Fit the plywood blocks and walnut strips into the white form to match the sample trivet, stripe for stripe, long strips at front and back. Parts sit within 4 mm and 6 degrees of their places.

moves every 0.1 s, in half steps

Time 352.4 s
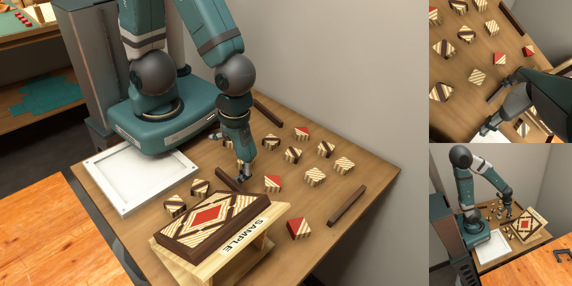C542 R507624379459582540558557442096t515488623i521606624m504606625e464503416

hold
Rm500498500
Ri498500500m500481499
Ri496500500m500456485
Ri495500500m501445462
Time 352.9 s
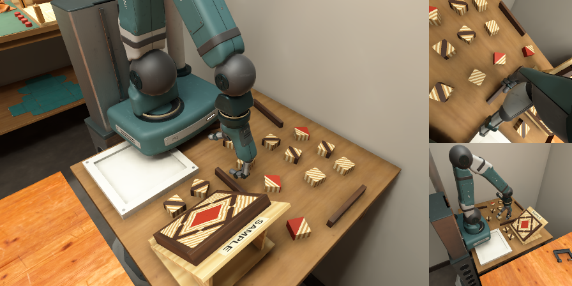C542 R507624379459582540558557442086t515488623i518605624m504573618e464503416

Rm502458456
Ri498500500m502481468
Rm501495486
Rm501499493
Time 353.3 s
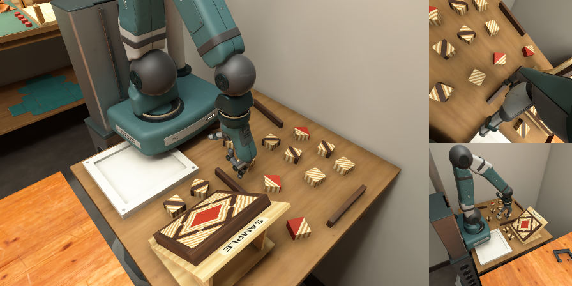C542 R507624379459582540558557442071t515488623i516605624m506543578e464503416

Rm500500495
R500496500m500500497
R500486500e500486500
R500472500e502470498
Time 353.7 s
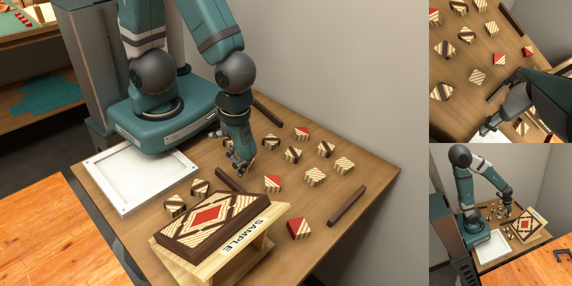C542 R507622379459582540558557442072t515488623i516605624m506543574e463502417

R500460500e500458498
R500450500e495456503
R500446500e494456507
R500450500e495456505
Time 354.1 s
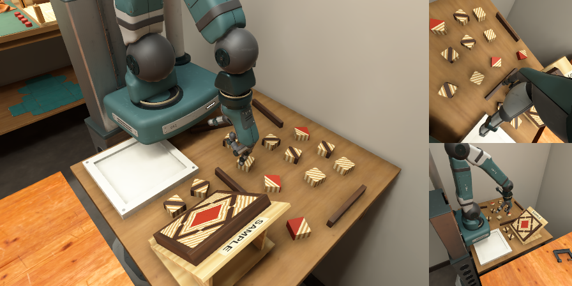C542 R507611379460582540558557442072t515488623i516605624m506543574e463493418

R500456500e500458502
R500458500e500458500
R500458500e500458498
R500460500e502458498
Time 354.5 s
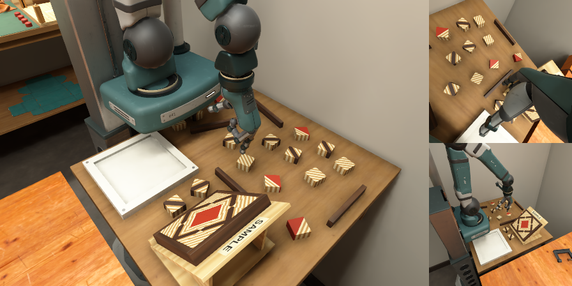C542 R507602379459582540558557442072t515488623i516605624m506543574e462484418

R500462500e502458498
R500460500e502458498
R500458500e500456498
R500458500e500456498
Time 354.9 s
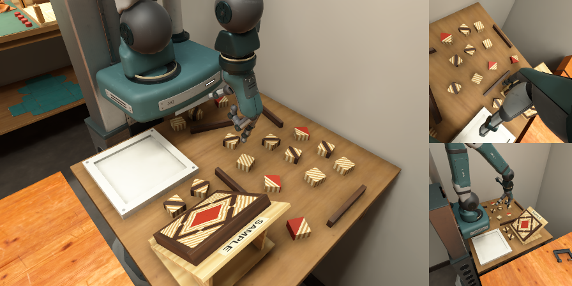C542 R507594379459582540558557442072t515488623i516605624m506543574e463475418

R500464500e505456497
R498474500e508462491
hold
R500496500
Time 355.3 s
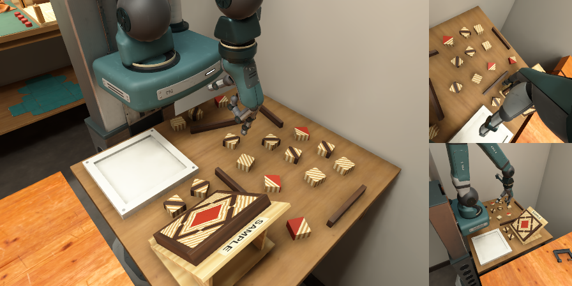C542 R507589379459582540558557442072t515488623i516605624m506544574e464468416

hold
hold
hold
R500500498
B495500500
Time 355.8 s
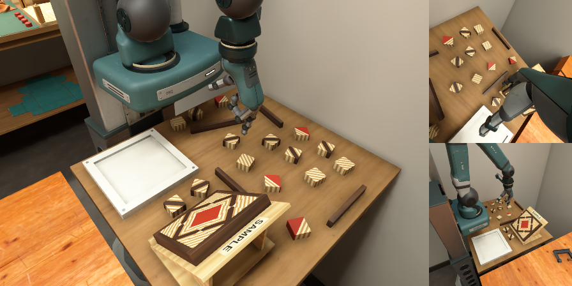C542 R507589379459582540558557442072t515488623i516605624m506543574e464468416

B484500500
B471500501
B460500501
B450500501
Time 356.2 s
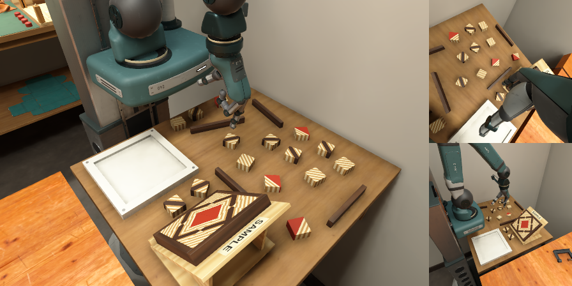C542 R500589386459582540558557442072t515488623i516605624m506544574e456468424

B442500501
B437500502
B434500502
B433500502
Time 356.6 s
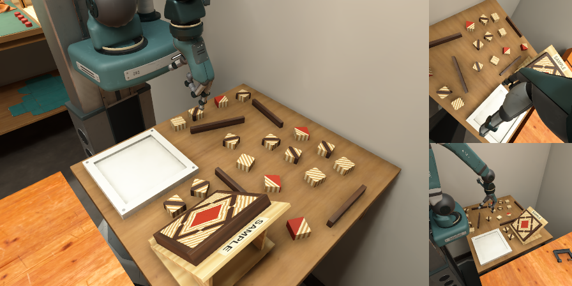C542 R481589405459582540558557442072t515488623i516605624m506543574e438468442

B435500501
B439500501
B446500501
B456500501
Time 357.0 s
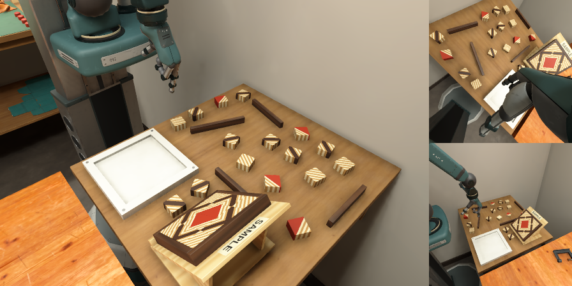C542 R465589421459582540559557443072t515488623i516605624m506544574e419468460

B466500501
B478500501
B490500501
hold
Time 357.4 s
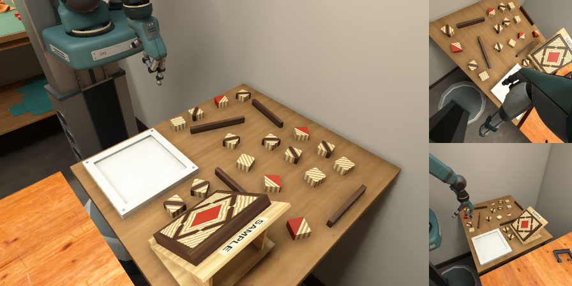C542 R455589431459582540559557443072t515488623i516605624m506544574e412468468

hold
hold
hold
hold
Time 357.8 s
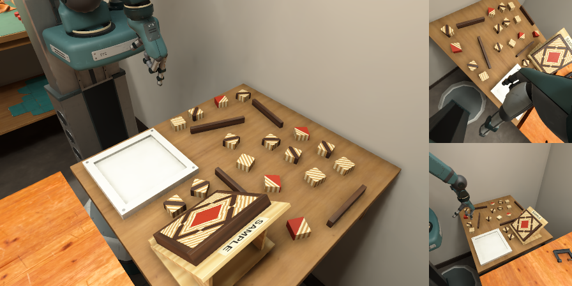C542 R456589430459582540559557443072t515488623i516605624m506544574e412468467

hold
R515512499500504500500t500504501i499496501
R533524501500508500500t500512501i499489501
R553538501500514498500t500511501i500489501
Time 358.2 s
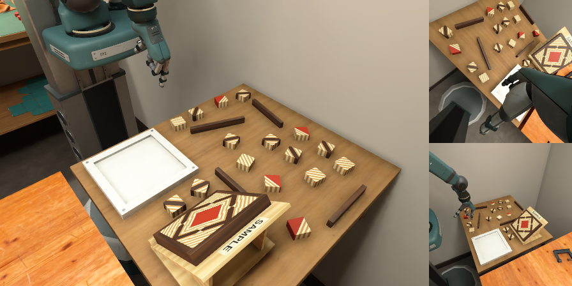C542 R459591430460582541557557441064t515492624i515600625m506544574e416468464

R567548500500518498500t500513500i500487500
R580554498499522496500t500512500i500487500
R588558500499526496500t500513500i500487500
R590562500501530496500t500513500i500487500
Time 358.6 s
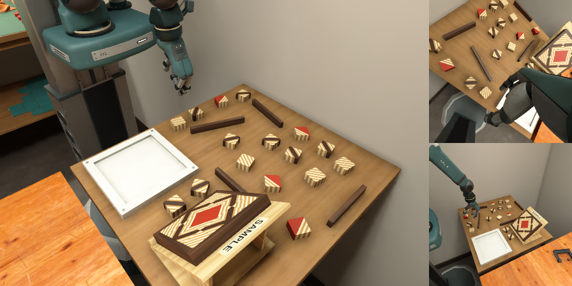C542 R473601430467582546550557435043t515506624i515585625m506544574e432472454

R588564500501530496500t500512500i500488500
R586566499501530496500t500510500i500488500
R580568500501530496500t500509500i500495500
R569566502499526496500t500508500i500495500
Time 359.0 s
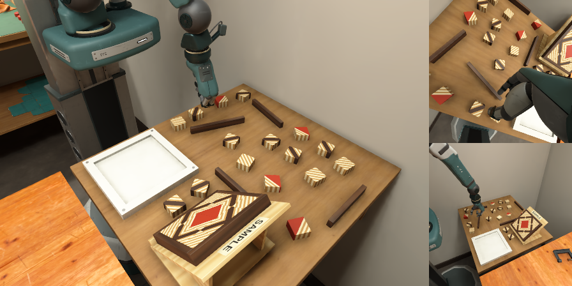C542 R492614430478582553536557426022t515520624i515571625m506543574e451482446

R555562501499522496500t500502499i500495499m500500499
R537552499501516496500t501513497i502482496m500500497
R523538499500510498500t500504499i500495499m500500499
R513520499t501513497i502490497m500500498
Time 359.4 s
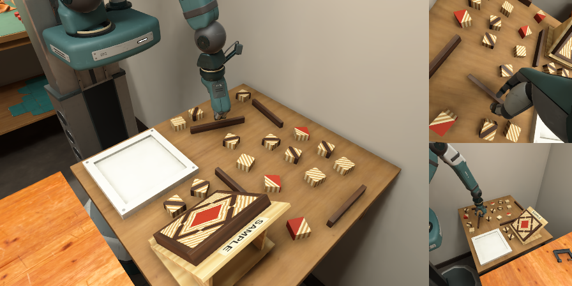C542 R502627431487582555526557422007t516530623i516560623m506543572e461490442

Rt499495501i499509502m500500502
Rt499494502
hold
R498502500
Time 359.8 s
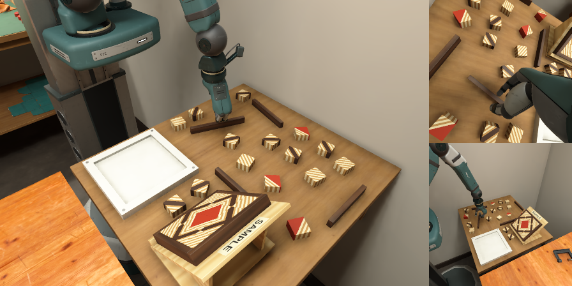C542 R503628431488582555525556421013t515527624i516566625m506543574e462491442

R498518498t500499500
R500534498
R502540498
R500536498
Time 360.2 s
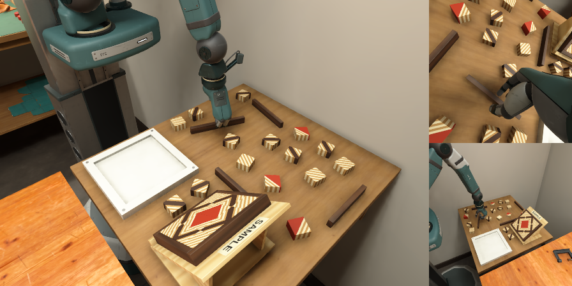C542 R504634430488582555525557422014t515526624i516567625m506543574e466495440

R498528500
R498522500
R500516500
R500512500
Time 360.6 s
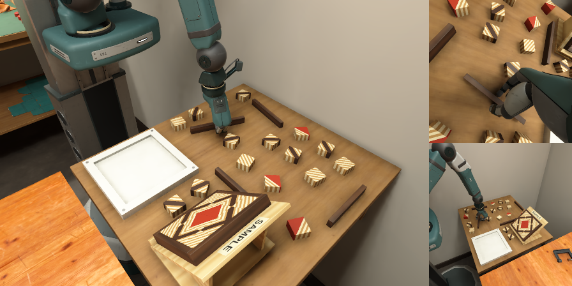C542 R503638430488583555526556421012t515526624i516563624m506543574e468498439

Rt500505500i499501501
Ri499501502
Rt500505500
Rt500505500i499501502
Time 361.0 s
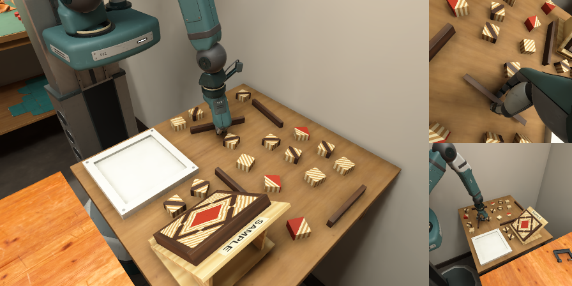C542 R504639430489583555526556421006t515530624i516559624m506543574e468498438

Rt500502500i499503501
Rt501505498i500500499m500500498
Rt501508497i501496498m500500497
Rm500500497
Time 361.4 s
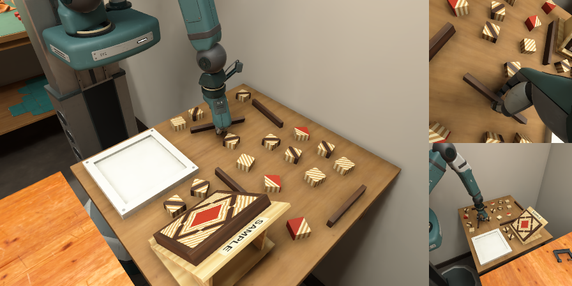C542 R504639430488583555526556421002t515534623i516558623m506544573e469498438

Rt501507498i501495499m500500497
Rm500500497
Rm500500497
Rt500507498m500500497
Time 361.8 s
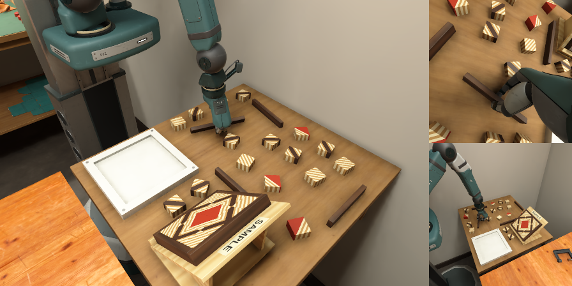C542 R503639430488583555526556421001t516534623i517557624m506544569e469498439

Ri500495498m500500497
R500498502
R498480502500500500500m500500497
R495458495498500498500
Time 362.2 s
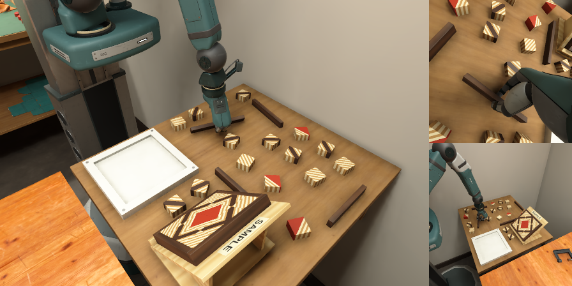C542 R503638430488582555525556421001t515534623i516558624m507544566e468497439

R481442474495496493500
R462438449490490488500i501494498m500501498
R448446428483484484500
R437458418477482483500
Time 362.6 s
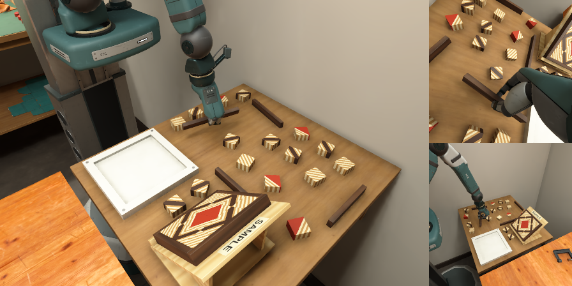C542 R497626421492587548535548419001t515535623i516558624m507545563e456487439

R433470410473482484500
R429478408468482487500
R429484408465482491500
R430488406462482494500
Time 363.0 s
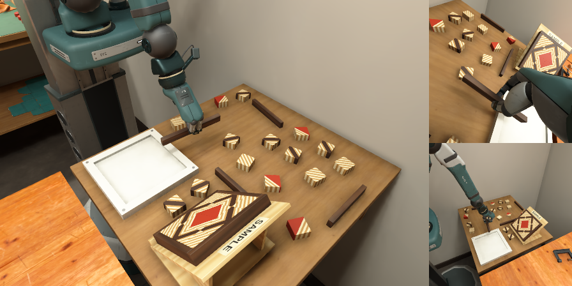C542 R483621401496596527550525417002t515535623i516558624m507545563e444483434

R428494405461482500500
R427500407460482504500
R434506415462484506500
R444510425464486507500
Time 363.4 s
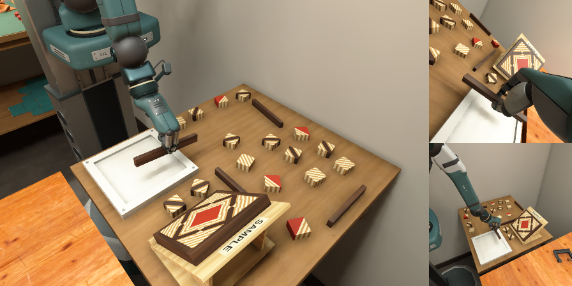C542 R469621382494600499560503420002t515535623i516558624m507545563e437484427

R457512442472490506500
R468514459480494506500
R480510478489496504500
hold
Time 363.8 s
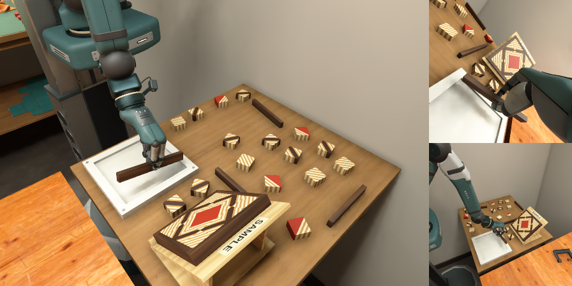C542 R463623372490598484564494424002t515535623i516558624m507545563e436487421

R498500500
hold
R500504500502500500500
R501526496512504502500
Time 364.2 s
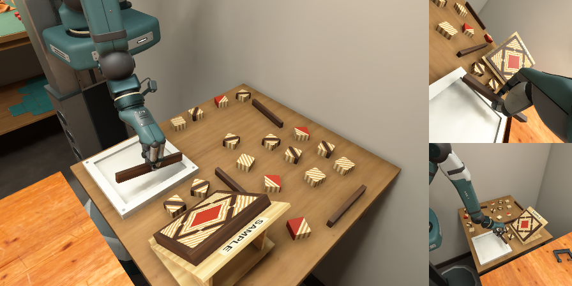C542 R462623372490598484564494424002t515535623i516558624m507545563e436488421

R501550494521508506500
R501556496517506506500
R500548498
R504528503502500500500
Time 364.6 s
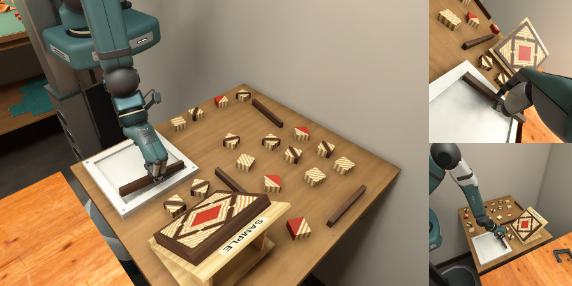C542 R462634372487599495562504421002t515535623i516558624m507545563e439494414

R505510507
R505502505
R502502500
R500500498t502506499i501493498
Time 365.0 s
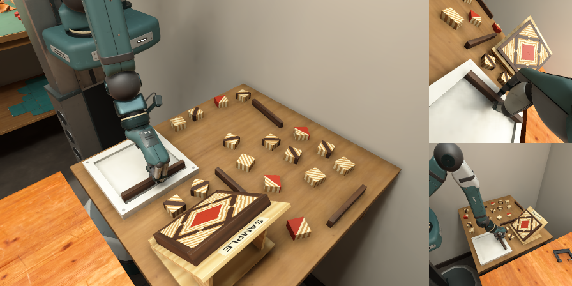C542 R463635372487599495562505422001t514535623i516558624m507545563e440496413

R501498496
R503496495
R506498493
R506500493t502508498
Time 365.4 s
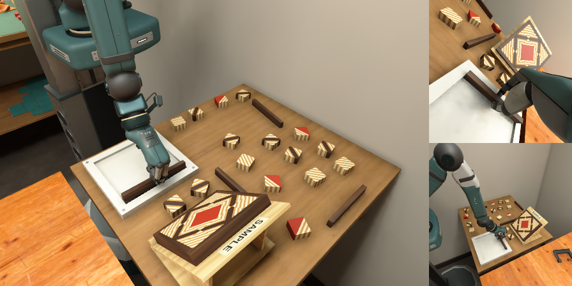C542 R463635372487599495562505422002t515534624i516557624m507545563e440496413

R506500493t502506499i501496499
Rt500503499i500499500
Rt500499500i500502500
Rt500497500i500504500
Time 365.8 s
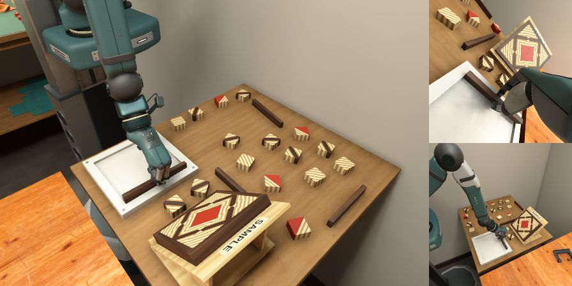C542 R464635371487599495562505422003t515533624i516557624m507545563e440496413

Rt500495500i500506500
Rt500493500i499510501m500499505
Rt500495500i498511502m500499504
Ri498512502m500499508
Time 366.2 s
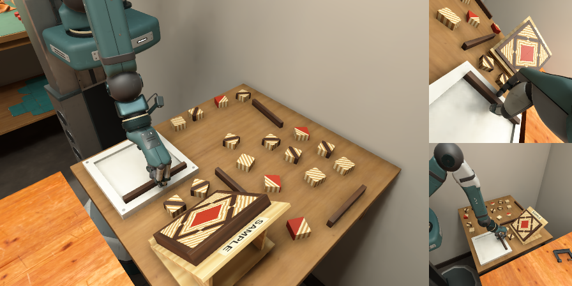C542 R464635371487599495562505422012t515526624i516564624m507544566e440496413

Ri498510502
Ri499509501m500501504
Ri499508501m500500502
Rm499500502
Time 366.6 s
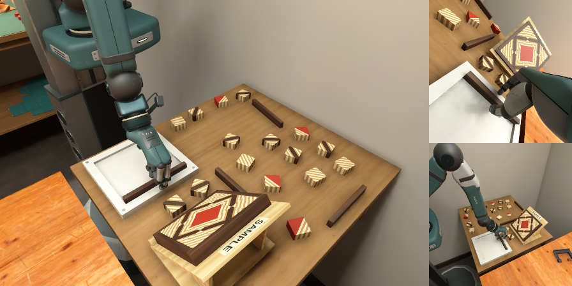C542 R464635371487599495562504422016t515526624i515571625m507543572e440496413

hold
R500500498500500500500i500504501m500500502
R504484499502498502500
R513466499503490507500t500501500i500497500m500500501
R539460498505470517500t501504500i501493499
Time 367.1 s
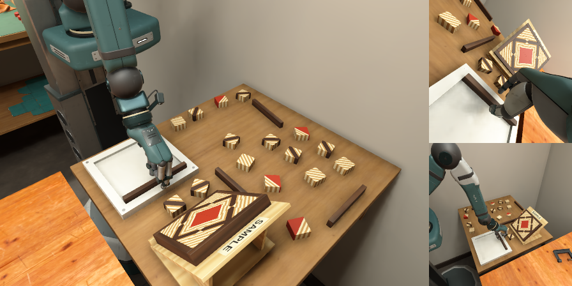C542 R465632370486599496563505422018t515525624i515575626m506543574e439493416

R569468494508448530500t500501500
R589480492511434537500t500503499i500495499
R598488492512426539500t500499500i499500500
R599494494513424537500t500503499i500497499m500500499
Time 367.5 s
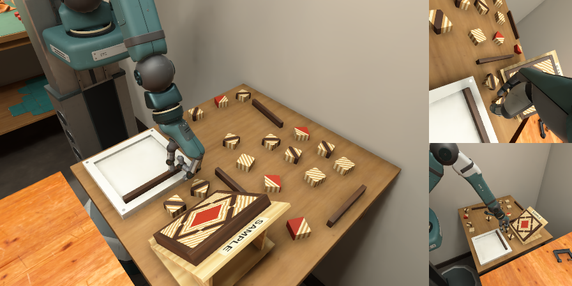C542 R481626368464593490586529459012t515528624i515568625m506543574e446493420

R598498498513424535500t500506499i501493499m500500497
R598504498513424533500t500498500i500499500m500500501
R597506498514424531500t500496501m500500501
R588508498515428528500i499504501
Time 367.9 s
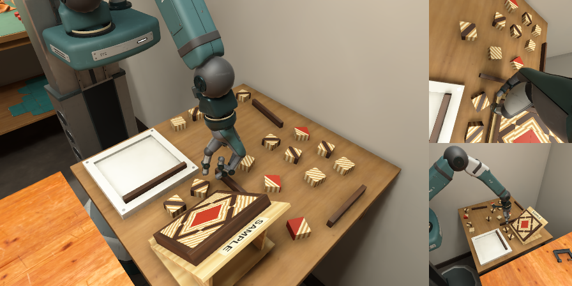C542 R501626367452584475584553513011t515529624i515566625m506543574e459505418

R578510498516436524500
R562512497513452517500
R544510497508466510500
R521506498505482505500
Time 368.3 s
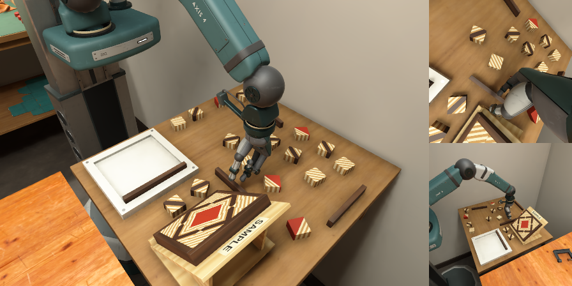C542 R515628366452580464565560547014t515526624i515568626m506543574e469518417

R504502499502494502500
hold
hold
R500516500
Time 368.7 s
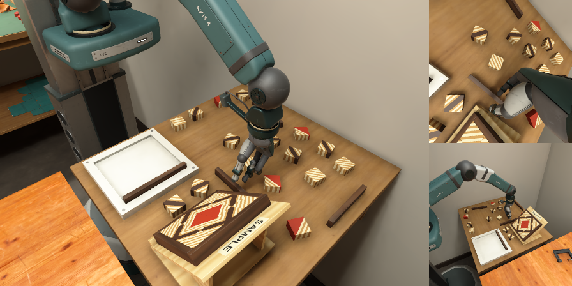C542 R515628366452580463563560549014t515526624i515568626m506543574e469520417

R500532500
R500538498
R500534498
R500528500
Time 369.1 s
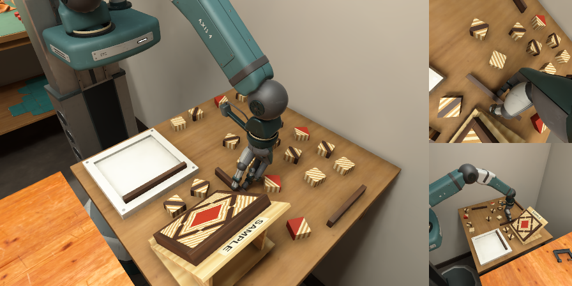C542 R515635366452580463563560549014t515526624i515568626m506543574e471524416

R500522502
R500516500
R498512500
hold
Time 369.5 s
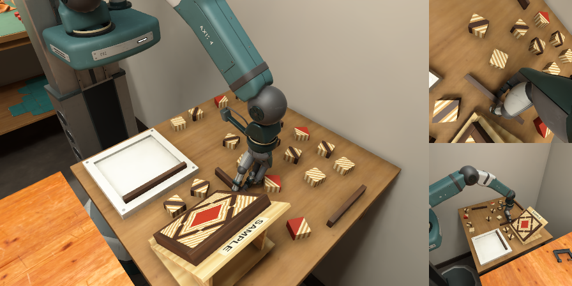C542 R516638366452580463563560549012t515526624i516563624m506543574e471526415

R496508499t500505500i500499501
R496508499
Rt500505500i500499501
Rt499500500
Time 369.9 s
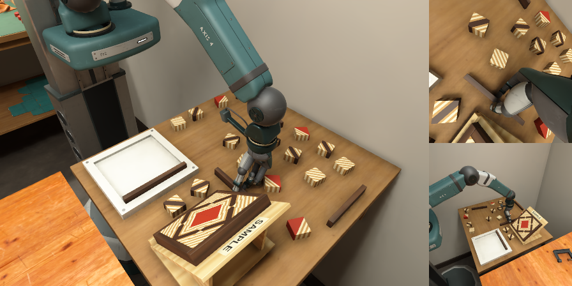C542 R516639366452580463563560549007t515529625i516559625m506543574e471527415

Rt500504499i500501500
Rt500508498i500497499m500500498
Rt501511497i501494498m500500497
Rm500500497
Rt501510497i501494498m500500497
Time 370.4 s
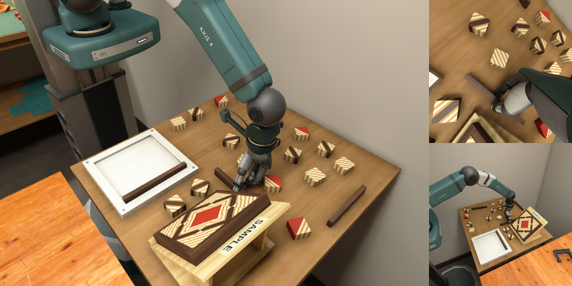C542 R515639366452580463563560549004t515531624i516558624m506543571e471527415

Rm500500497
Rm500500497
Ri501494499m500500497
Rt501506499m500500497
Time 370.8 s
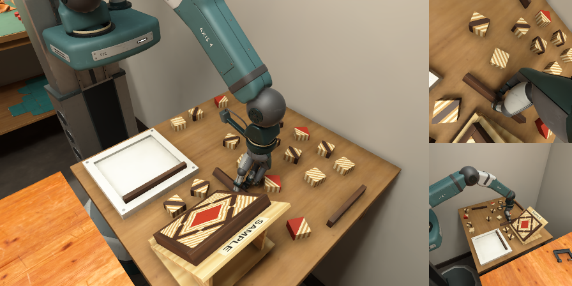C542 R515639366452580463563560549001t515534623i517557624m506544567e471527415

R500488500i501494498m500500497
R500464500t501508498i501493497m500500497
R490446516500504500500
R471442549500514500500
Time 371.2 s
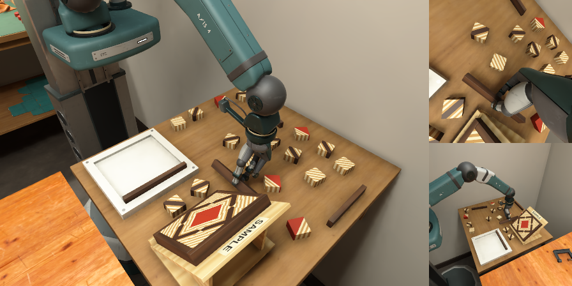C542 R514632368451580464564560547001t515534624i517557624m507544564e470521417

R450450575500526500500i501493498m500501498
R431464586500536500500
R415478583500544500500
R405486574502552500500
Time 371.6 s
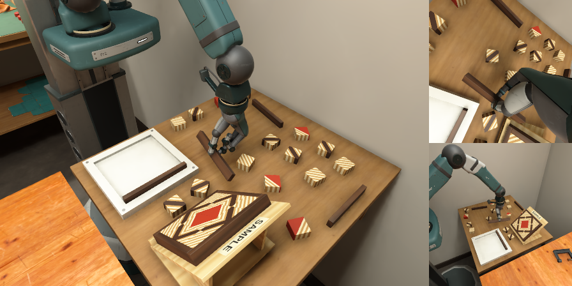C542 R498625386444580478575560528001t515534624i517557624m507545563e463502424

R395490564502558502500
R387494550502562500500
R382498537502566500500
R381502524502568500500
